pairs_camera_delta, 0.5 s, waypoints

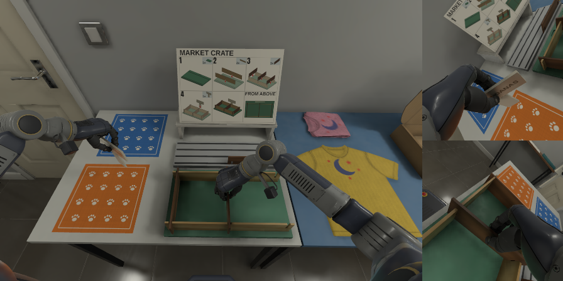R 57 192 689, 0 66 75, -99 11 -10, 2, tips 15 38 125, 21 56 126, 4 54 125, -13 51 121, -27 50 109. L -326 20 649, 5 59 81, -58 68 -46, 1, tips 15 -38 124, 24 -54 126, 6 -55 126, -10 -43 56, -22 -42 51. Base. Head 0 50. Camera 728, 0 -64 -77

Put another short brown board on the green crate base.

R: position x=+0 y=+8 z=+10 rotation rx=+0.1 ry=+0.0 rz=+0.1 grip=-2 thumb thumb_x=+0 thumb_y=+10 thumb_z=-3 index index_x=+0 index_y=-7 index_z=-2 middle middle_x=-1 middle_y=-1 middle_z=-1 ring ring_x=+1 ring_y=-1 ring_z=-1 little little_x=+0 little_y=+1 little_z=+0 | L: position x=+0 y=+0 z=+0 grip=-1 thumb thumb_x=+2 thumb_y=-13 thumb_z=-4 index index_x=-2 index_y=+7 index_z=-3 middle middle_x=+0 middle_y=+6 middle_z=-3 ring ring_x=+0 ring_y=+1 ring_z=+0 little little_x=+0 little_y=+0 little_z=+0 | base forward=+0 left=+0 turn_left=+0.0
